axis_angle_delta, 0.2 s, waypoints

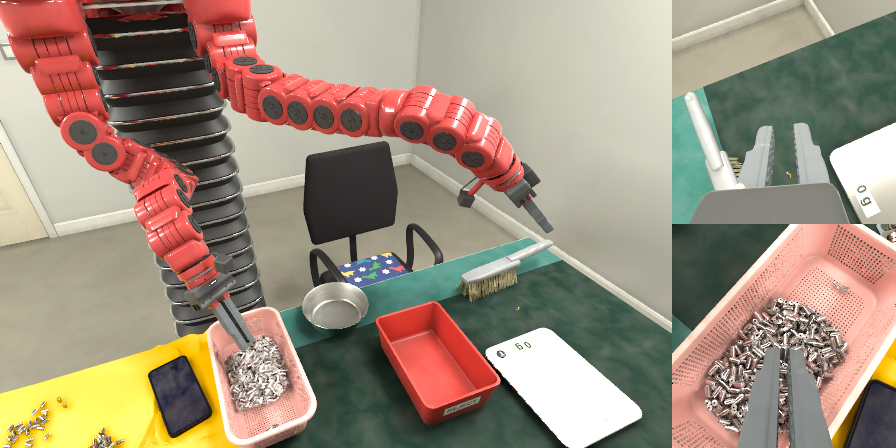R 597 56 97, 45 31 -84, 57 -82 0, 6. L 673 657 241, 22 63 -74, 94 -33 0, 15. Camera 1142 55 668, -80 29 -53, 36 93 -4

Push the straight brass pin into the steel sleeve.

right position: 0.5 0.4 -2.2; rotation: 0.52 -0.54 0.66 0.8; gripper: 0.0
left position: 0.0 0.0 -0.1; rotation: -0.10 0.51 -0.85 0.1
